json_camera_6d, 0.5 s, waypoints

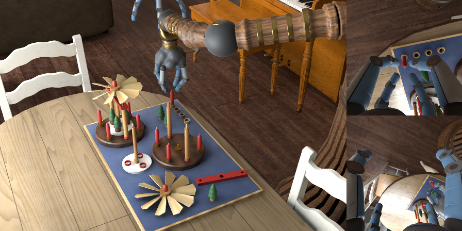R -60 -431 1970, 3 83 56, 7 56 -83, 195, tips 0 -110 179, 109 0 179, 0 109 179, -109 0 179. L -7 -121 1863, 3 83 56, 86 26 -44, 40, tips 0 29 179, 29 0 179, 0 -30 179, -30 0 179. Camera 1055, -3 -83 -56
{"right": {"position": [-0.060, -0.431, 1.970], "rotation": [0.997, -0.066, 0.040, 0.070, 0.557, -0.828], "gripper": 0.195, "thumb": [0.000, -0.110, 0.179], "index": [0.109, 0.000, 0.179], "middle": [0.000, 0.109, 0.179], "ring": [-0.109, 0.000, 0.179]}, "left": {"position": [-0.007, -0.121, 1.863], "rotation": [0.510, -0.493, 0.705, 0.860, 0.264, -0.437], "gripper": 0.040, "thumb": [0.000, 0.029, 0.179], "index": [0.029, 0.000, 0.179], "middle": [0.000, -0.030, 0.179], "ring": [-0.030, 0.000, 0.179]}}

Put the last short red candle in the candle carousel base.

{"right": {"position": [-0.060, -0.431, 1.969], "rotation": [0.997, -0.066, 0.041, 0.071, 0.558, -0.827], "gripper": 0.195, "thumb": [0.000, -0.110, 0.179], "index": [0.109, 0.000, 0.179], "middle": [0.000, 0.109, 0.179], "ring": [-0.109, 0.000, 0.179]}, "left": {"position": [-0.006, -0.096, 1.879], "rotation": [0.509, -0.493, 0.706, 0.860, 0.264, -0.436], "gripper": 0.019, "thumb": [0.000, 0.018, 0.178], "index": [0.019, 0.000, 0.178], "middle": [0.000, -0.018, 0.179], "ring": [-0.020, 0.000, 0.178]}}
